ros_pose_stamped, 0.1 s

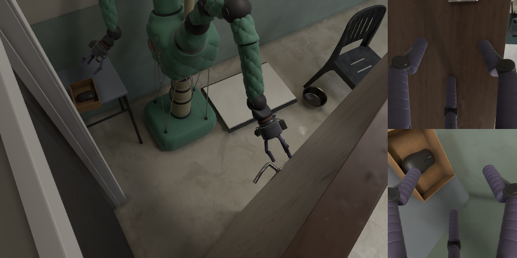R 545 -73 955, 76 5 -65, 64 5 76, 83. L 38 889 1160, -7 87 -49, -84 -31 -44, 71. Camera 634 1074 2230, -28 -38 -88, -86 50 6
right_pose: {position: {x: 0.5452, y: -0.0733, z: 0.9551}, orientation: {x: 0.619, y: 0.663, z: 0.307, w: 0.288}}
right_gripper: {position: 0.0834}
left_pose: {position: {x: 0.0375, y: 0.8891, z: 1.1597}, orientation: {x: -0.765, y: 0.401, z: 0.269, w: 0.426}}
left_gripper: {position: 0.0713}

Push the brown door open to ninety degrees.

right_pose: {position: {x: 0.5450, y: -0.0732, z: 0.9551}, orientation: {x: 0.619, y: 0.663, z: 0.307, w: 0.288}}
left_pose: {position: {x: 0.0147, y: 0.9455, z: 1.1616}, orientation: {x: -0.752, y: 0.402, z: 0.273, w: 0.445}}
